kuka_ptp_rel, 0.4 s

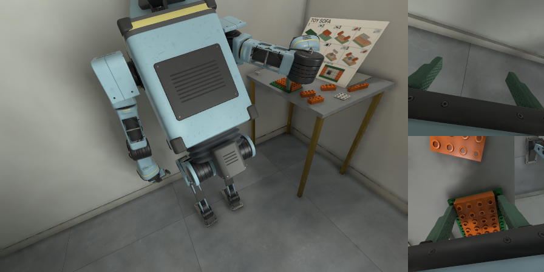R joints -46 13 79 126 77 -89 -37, -9 -576 747, 1 0 -100, 4 100 0, 72. L joints 29 8 -2 32 -72 19 -100, 291 286 236, 49 -22 -84, -8 -97 21, 110. Torso joints 294. Base. Camera -682 204 1251, 74 -23 -63, -43 -89 -18

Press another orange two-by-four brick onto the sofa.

R: PTP_REL {A1 -1.86, A2 0.11, A3 4.17, A4 -0.66, A5 3.67, A6 -1.78, A7 0.59}
